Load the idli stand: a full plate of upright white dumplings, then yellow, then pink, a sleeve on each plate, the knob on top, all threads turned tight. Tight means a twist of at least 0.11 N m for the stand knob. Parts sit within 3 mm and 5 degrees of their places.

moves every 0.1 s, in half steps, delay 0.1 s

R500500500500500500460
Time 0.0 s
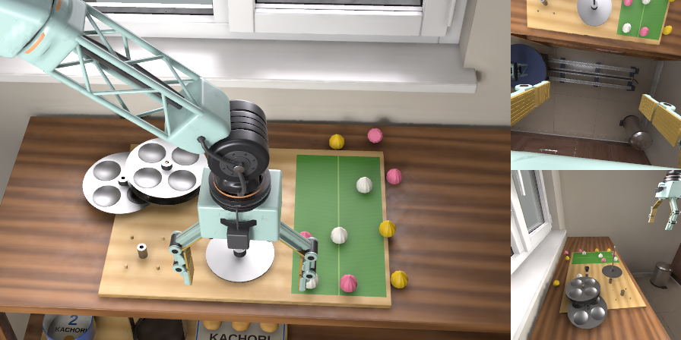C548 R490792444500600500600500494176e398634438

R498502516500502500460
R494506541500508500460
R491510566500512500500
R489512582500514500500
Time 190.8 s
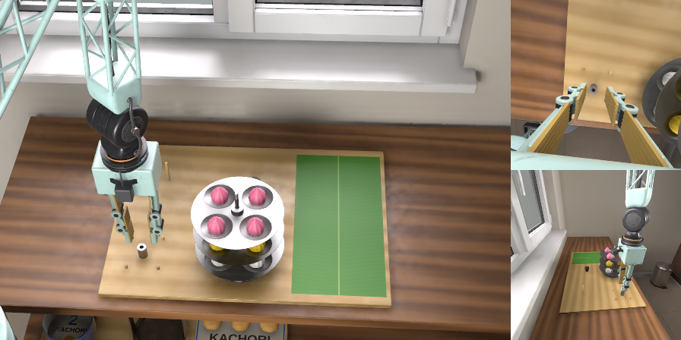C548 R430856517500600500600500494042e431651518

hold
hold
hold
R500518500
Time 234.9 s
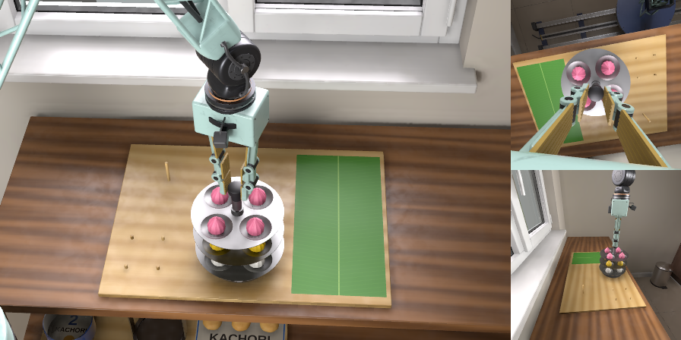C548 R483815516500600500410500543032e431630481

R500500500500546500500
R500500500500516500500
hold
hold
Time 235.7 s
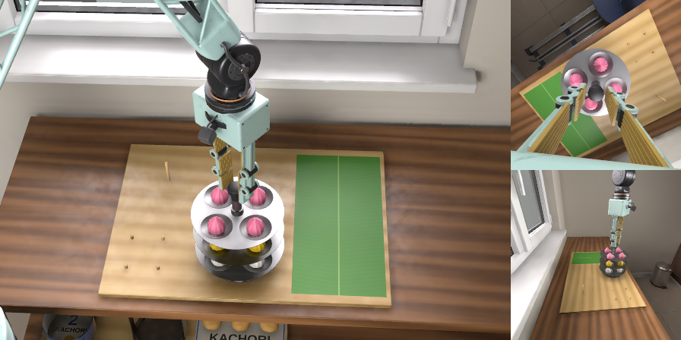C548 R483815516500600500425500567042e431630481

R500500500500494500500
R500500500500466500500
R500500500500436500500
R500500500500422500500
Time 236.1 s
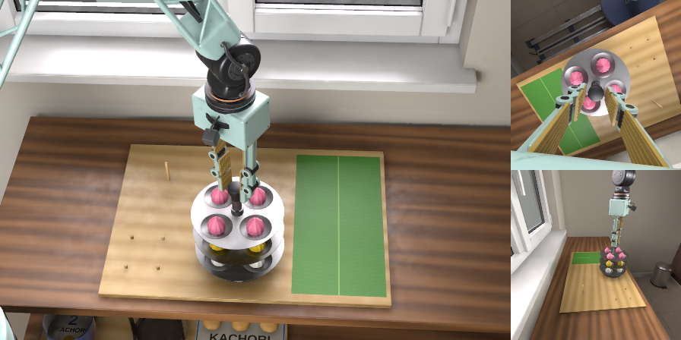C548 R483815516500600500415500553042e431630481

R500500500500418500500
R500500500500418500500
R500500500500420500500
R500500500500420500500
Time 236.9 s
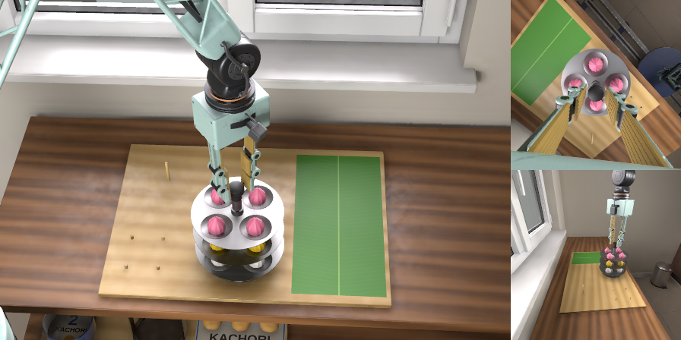C548 R483815516500600500422500438042e431630481

R500500500500420500500
R500500500500420500500
R500500500500420500500
R500500500500418500500
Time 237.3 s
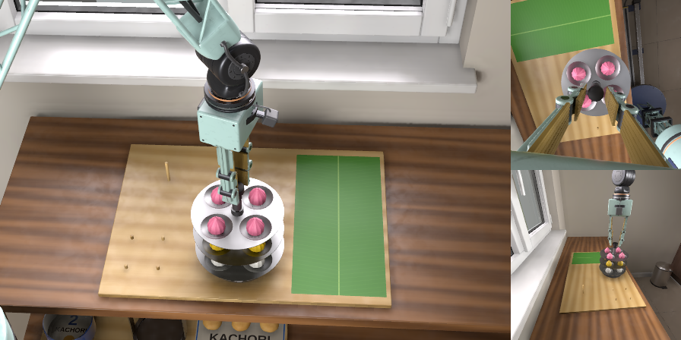C548 R483815516500600500471500404042e431630481

R500500500500418500500
R500500500500420500500
R500500500500420500500
R500500500500420500500
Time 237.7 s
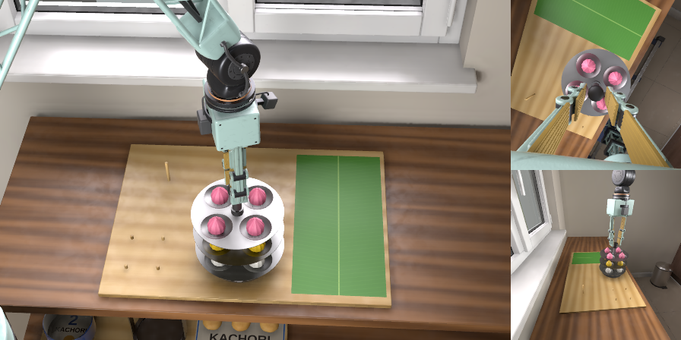C548 R483815516500600500532500405042e431630481

R500500500500420500500
R500500500500420500500
R500500500500418500500
R500500500500420500500
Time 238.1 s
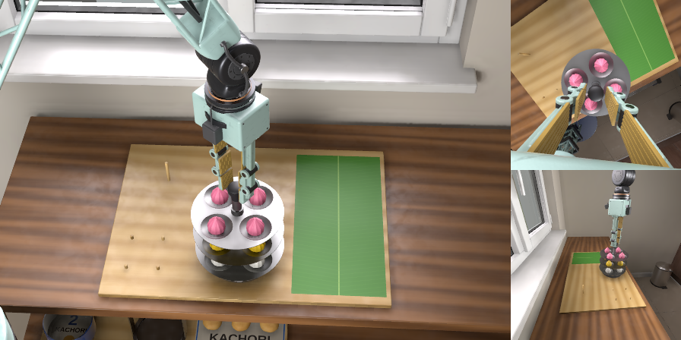C548 R483815516500600500581500441042e431630481

R500500500500420500500
R500500500500420500500
R500500500500420500500
R500500500500420500500
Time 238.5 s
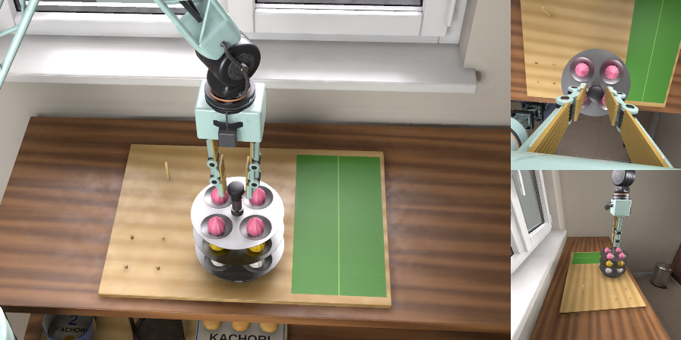C548 R483815516500600500600500498042e431630481

R500500500500438500500
R500500500500470500500
hold
hold
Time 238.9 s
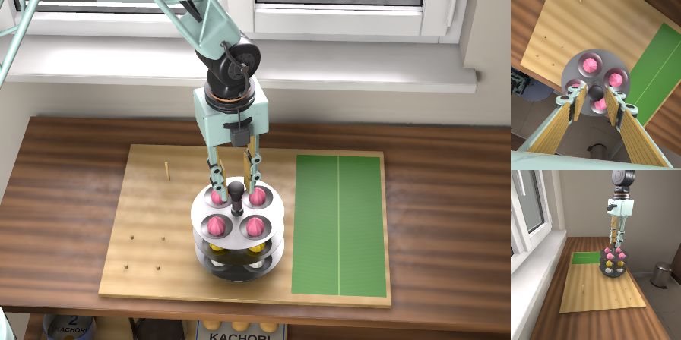C548 R483815516500600500594500534042e431630481

R498500499500502500480
hold
R500500500500500500500
hold
hold
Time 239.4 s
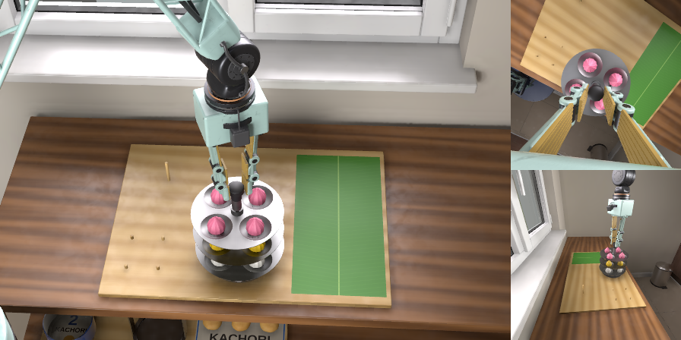C548 R483815516500600500594500533033e431630481

hold
R500500500500518500500
R500500500500550500500
R500500500500572500500
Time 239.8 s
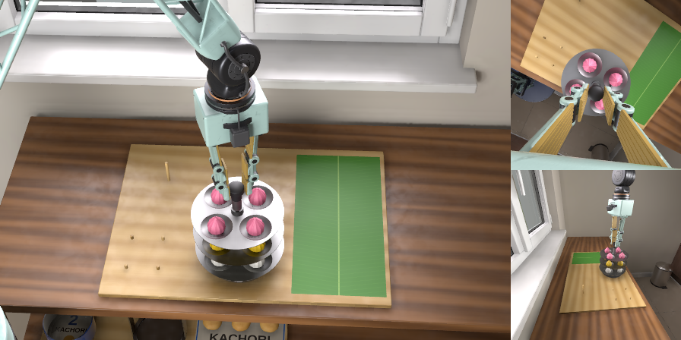C548 R483815516500600500596500528032e431630481

R500500500500580500500
R500500500500580500500
R500500500500580500500
R500500500500580500500
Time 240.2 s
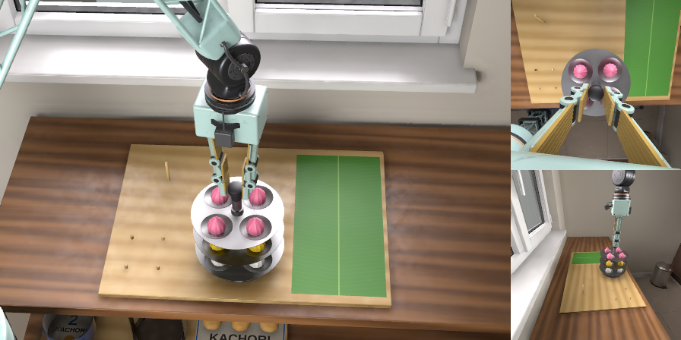C548 R483815516500600500596500471032e431630481

R500500500500580500500
R500500500500580500500
R500500500500578500500
R500500500500580500500
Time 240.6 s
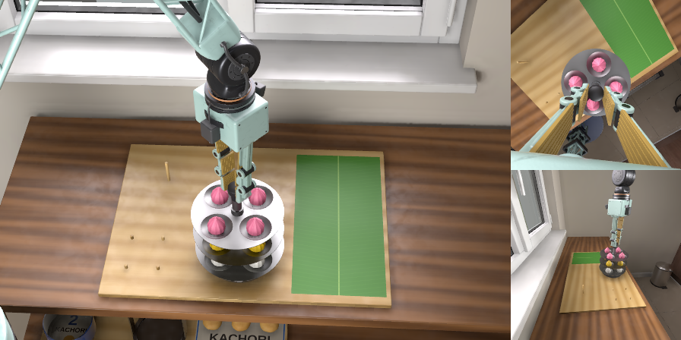C548 R483815516500600500562500422032e431630481

R500500500500580500500
R500500500500580500500
R500500500500580500500
R500500500500580500500
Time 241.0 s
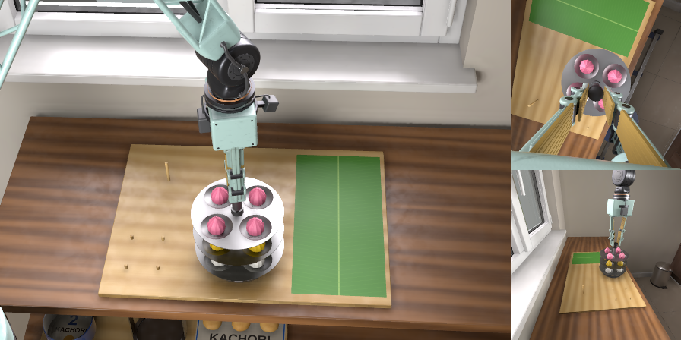C548 R483815516500600500507500400032e431630481

R500500500500580500500
R500500500500580500500
R500500500500580500500
R500500500500580500500
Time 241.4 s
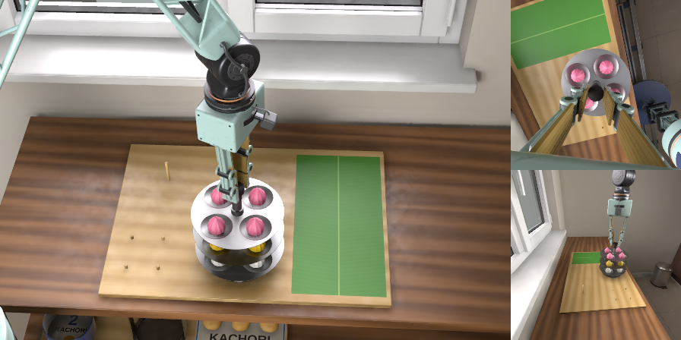C548 R483815516500600500449500414032e431630481

R500500500500580500500
R500500500500580500500
R500500500500580500500
R500500500500580500500
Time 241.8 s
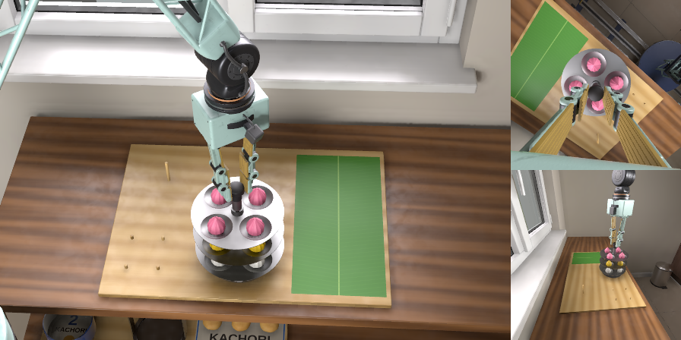C548 R483815516500600500409500458032e431630481

R500500500500580500500
R500500500502572501500
R500500500502542501500
R498500499500516500500
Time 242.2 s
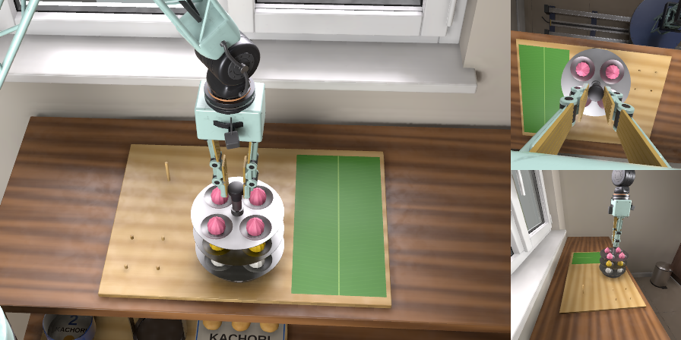C548 R483815516500600500401500513032e431630481

hold
hold
R500500500500502500528
hold
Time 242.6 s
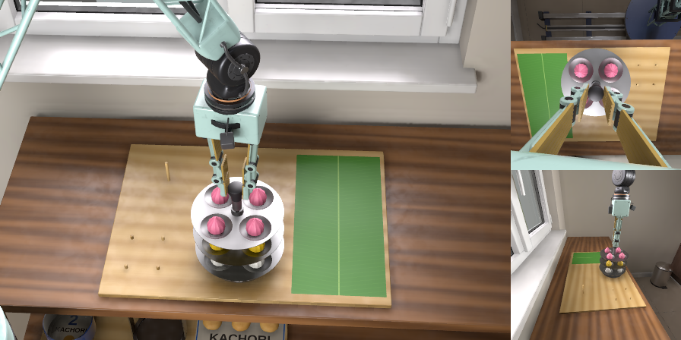C548 R483815516500600500402500519032e431630481

hold
hold
hold
hold
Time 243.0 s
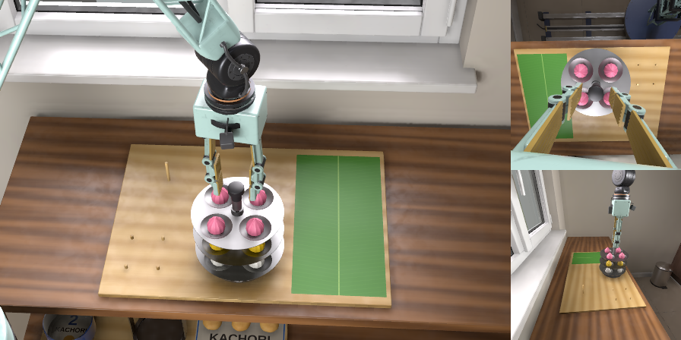C548 R483815516500600500402500520060e431630481

R500492500
R500474500
R497450498
R492428494
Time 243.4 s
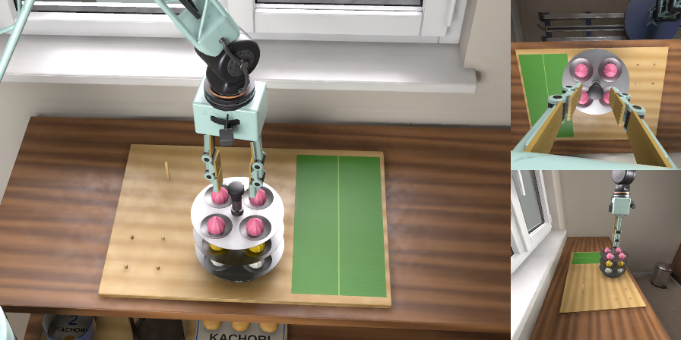C548 R483811516500600500402500520060e429629480

R484416488
R473412482
R468422479
R470446480
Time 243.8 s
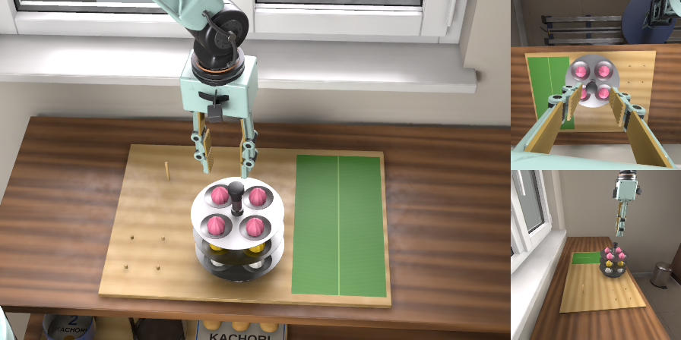C548 R478793513501600501402501520060e417620472

R478470483
R489488492
hold
hold
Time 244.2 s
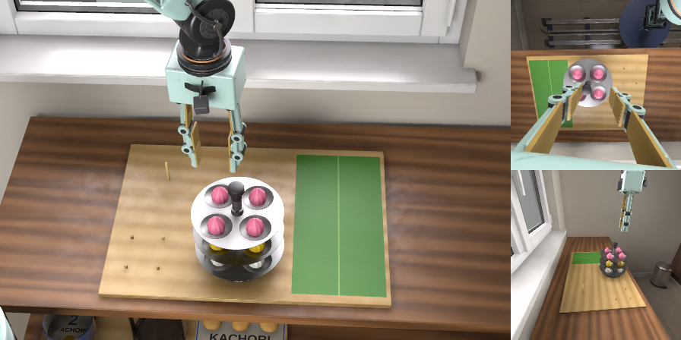C548 R474787510501600500402501520060e408615466

hold
hold
hold
hold
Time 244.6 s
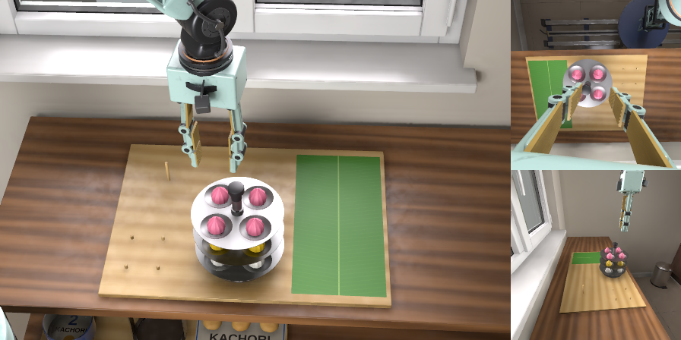C548 R474787511500600500402500520060e409615466

hold
hold
hold
hold
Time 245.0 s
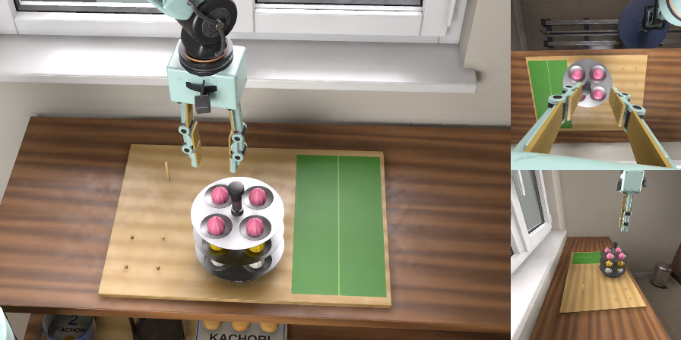C548 R474787511500600500402500520060e409615466

hold
hold
hold
hold
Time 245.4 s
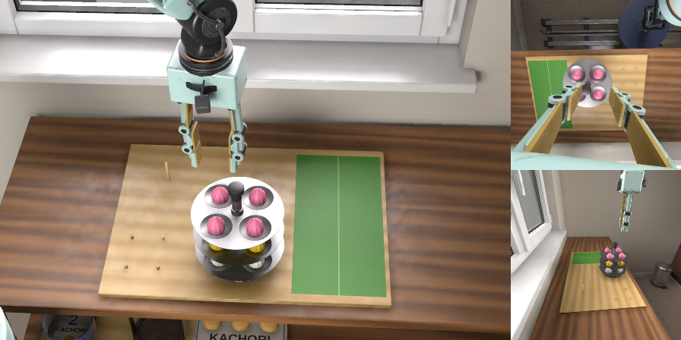C548 R474787511500600500402500520060e409615466

done
